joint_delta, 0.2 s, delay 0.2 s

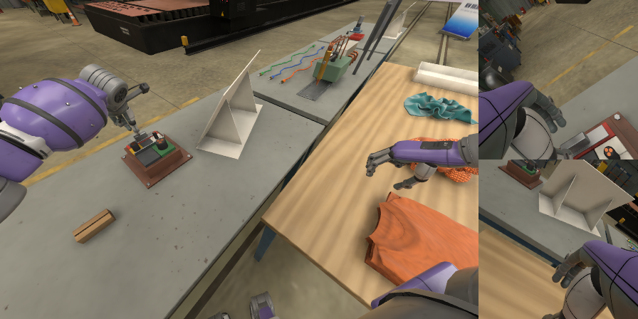R joints 111 131 -97 122 111 -53 -43, 241 -461 142, 0 0 -100, 91 42 0, 47, tips 15 16 124, 24 78 126, 6 78 125, -10 40 66. L joints 97 23 -71 61 38 -77 67, 699 186 122, 1 -1 -100, -87 -50 0, 31, tips 15 -24 124, 24 -70 126, 7 -69 125, -10 -40 66. Torso joints 459. Base. Head -19 50. Camera 147 -26 491, 61 -21 -77, -33 -95 0

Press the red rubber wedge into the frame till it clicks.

R500500498500499501500500t500499500i500501500m500500500r500500500 L472685532690563513407500t500500500i500500500m500500500r499500500 B500500500 E501499
